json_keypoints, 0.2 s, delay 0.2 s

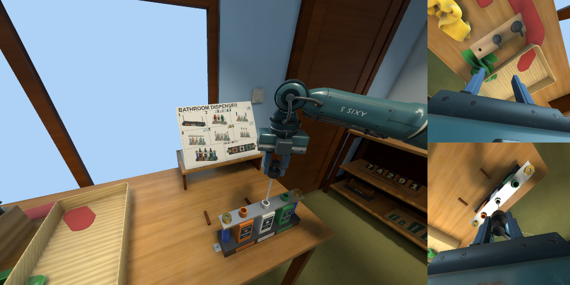R 428 -216 287, 0 -2 -100, -30 -95 2, 32. L 420 599 281, 1 -2 -100, 84 -54 2, 58. Base. Camera 120 -10 546, 88 -9 -46, -11 -99 0
{"right": {"points": [427.9, -214.2, 407.3, 436.3, -191.6, 286.9, 420.6, -241.2, 287.7]}, "left": {"points": [419.5, 601.8, 401.2, 453.2, 578.2, 281.8, 387.0, 620.4, 280.6]}, "base": [0.0, 0.0, 0.000]}

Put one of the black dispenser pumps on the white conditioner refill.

{"right": {"points": [428.2, -214.0, 407.3, 431.8, -206.1, 287.2, 425.5, -226.2, 287.5]}, "left": {"points": [432.6, 659.8, 344.1, 471.7, 647.5, 224.7, 396.0, 668.2, 223.5]}}
